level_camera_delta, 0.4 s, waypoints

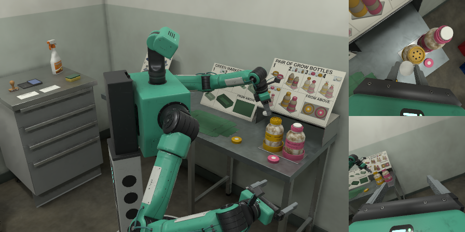R 314 703 848, 80 7 60, 59 12 -80, 110. L 468 759 1580, 33 94 0, 0 0 -100, 41. Base. Camera 968, -1 44 90, 100 2 0

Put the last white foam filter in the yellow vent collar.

R500500500500500500500 L518498484500500499495 B500500500
